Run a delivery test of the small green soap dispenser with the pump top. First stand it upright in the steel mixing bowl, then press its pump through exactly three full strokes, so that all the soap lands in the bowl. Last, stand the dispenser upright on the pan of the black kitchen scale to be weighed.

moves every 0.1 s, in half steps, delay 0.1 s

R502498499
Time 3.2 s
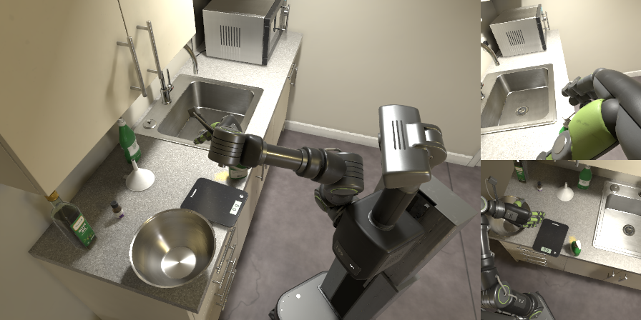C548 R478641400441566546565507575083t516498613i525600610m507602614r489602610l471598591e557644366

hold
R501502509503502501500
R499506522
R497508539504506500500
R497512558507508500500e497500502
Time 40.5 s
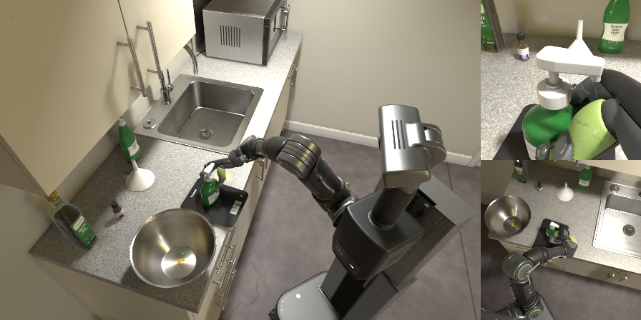C548 R467726422470575441411500546043t517516613i524575614m506575614r488573611l471596592e534648385

Rt500499500i500501500m500501500r500501500l500501500
Rt500499500i500502500m500502500r500502500
Rt500499500i500502500m500503500r500503500
Rt500498500i500503500m500503500r500503500
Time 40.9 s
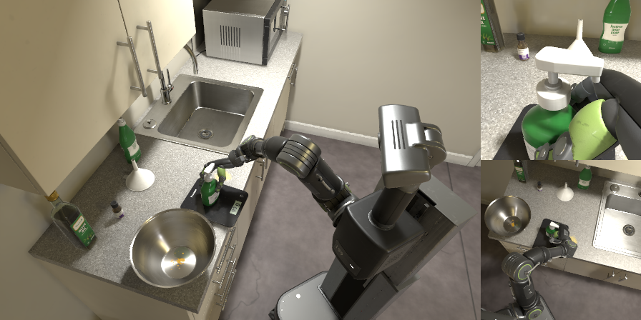C548 R467726422470575441411500546047t517513613i524577614m506577614r488574612l471596592e534648385

Rt500494500i500509499m500510500r500512500l500502499
R502498499t500490500i500514498m500515500r500516500
Rt500487500i500517497m500518500r500518500
Rt500489500i500515497m500516500r500514499
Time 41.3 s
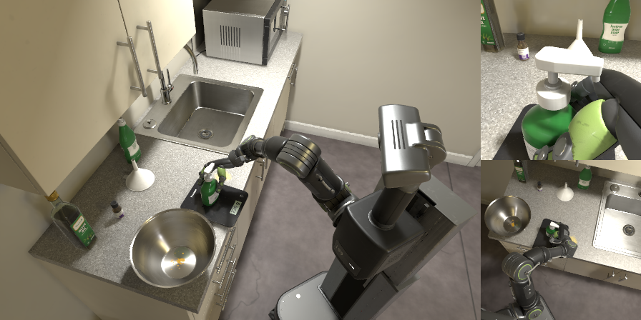C548 R467726422470575441411500546066t516506613i525588613m506589615r488588612l471597591e534648385

Rr500508499
Rt500498500i500505499r500505499
Rr500504499
hold
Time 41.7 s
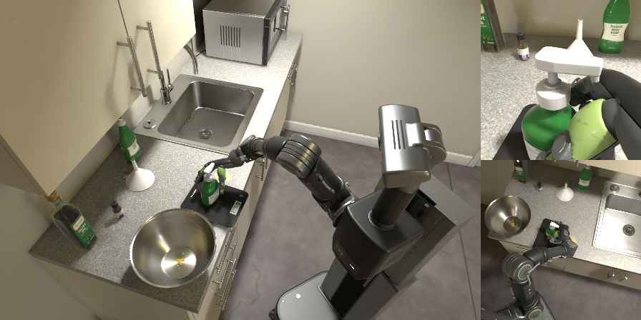C548 R467726422470575441411500546083t516497613i525599610m506601615r488600611l471597591e534648385

hold
hold
hold
hold
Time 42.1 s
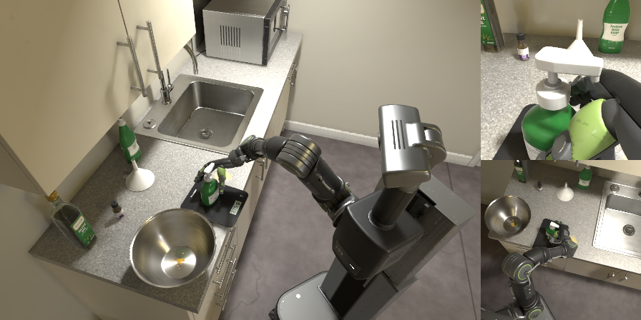C548 R467726422470575441411500546083t516498613i525600610m506602615r488602610l471597591e534648385

hold
hold
R504494502
R509484511
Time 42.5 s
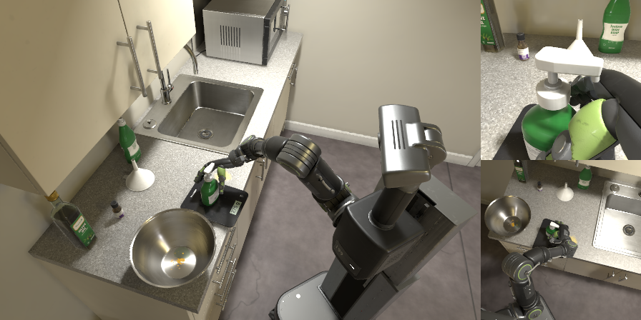C548 R467726422470575441411500546083t516498613i525600610m506602615r488602610l471597591e534648385

R514470524
R520456534e508494505
R524442544e511492507
R527430549e514490512
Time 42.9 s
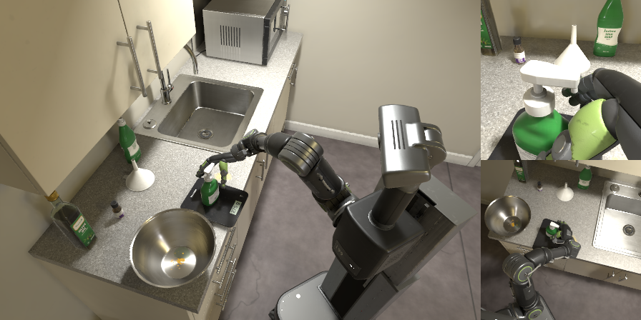C548 R469721426470575441411500546083t516498613i525600610m506602615r488602610l471597591e535647386

R530424554e517490518
R531424556e514490520
R530424554e504498519
R529426553e491504517
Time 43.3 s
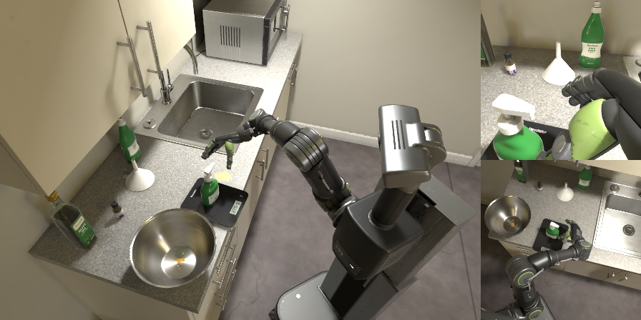C548 R475706437470575441411500546083t516498613i525600610m506602615r488602610l471597591e539645388

R526436545e493504520
R520448534e500498521
R513464522
hold
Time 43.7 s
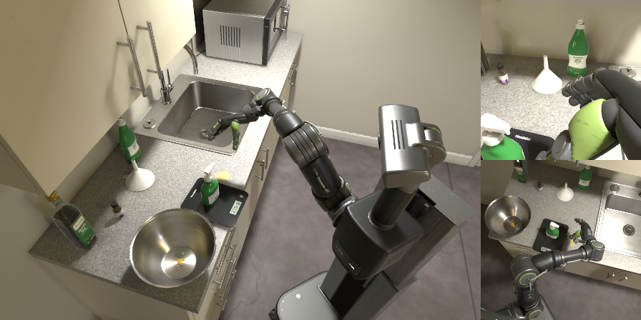C548 R480692448470575441411500546083t516498613i525600610m506602615r488602610l471597591e538645393

R502494499
R501498497
hold
hold
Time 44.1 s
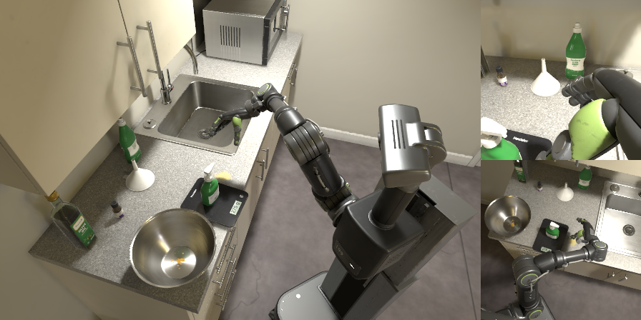C548 R481691448470575441411500546083t516498613i525600610m506602615r488602610l471597591e539645393

hold
R501500497
R498500497
hold
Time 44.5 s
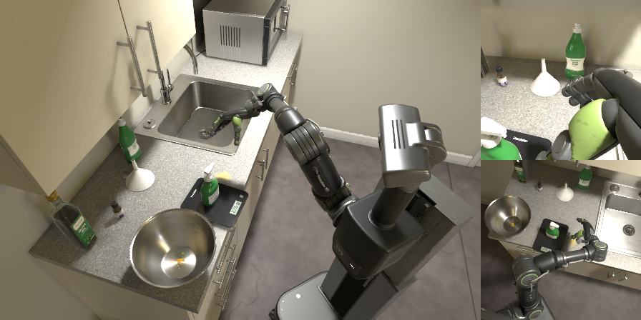C548 R481691448470575441411500546083t516498613i525600610m506602615r488602610l471597591e539645393

R501500497
hold
hold
hold
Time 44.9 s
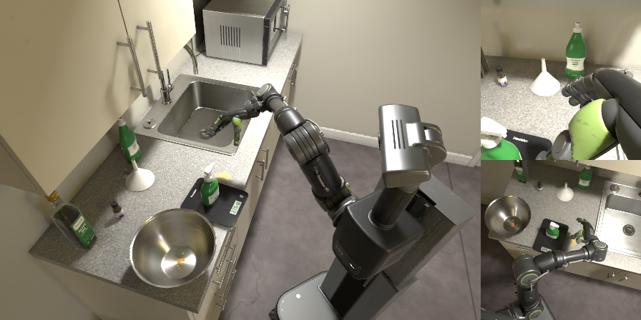C548 R481691448470575441411500546083t516498613i525600610m506602615r488602610l471597591e539645393

hold
hold
hold
hold
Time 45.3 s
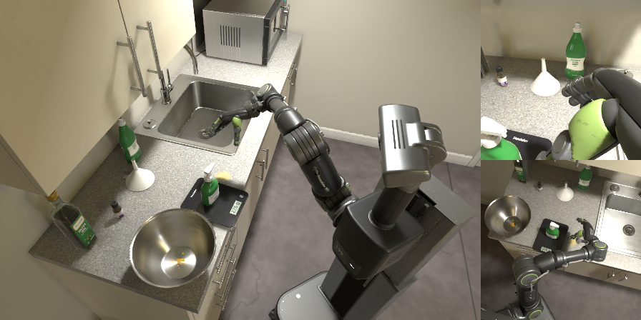C548 R481691448470575441411500546083t516498613i525600610m506602615r488602610l471597591e539645393

hold
hold
hold
hold
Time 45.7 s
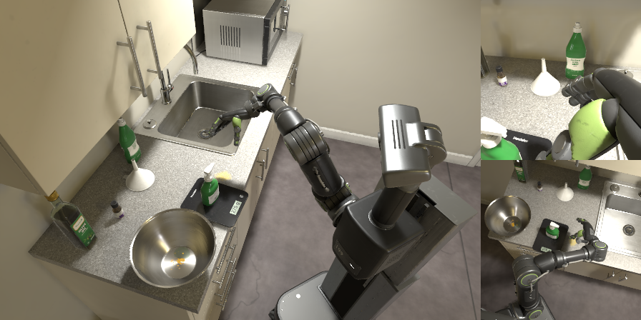C548 R481691448470575441411500546083t516498613i525600610m506602615r488602610l471597591e539645393

hold
hold
hold
hold
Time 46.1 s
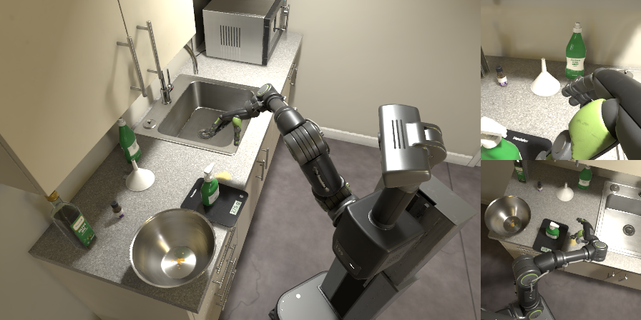C548 R481691448470575441411500546083t516498613i525600610m506602615r488602610l471597591e539645393

done
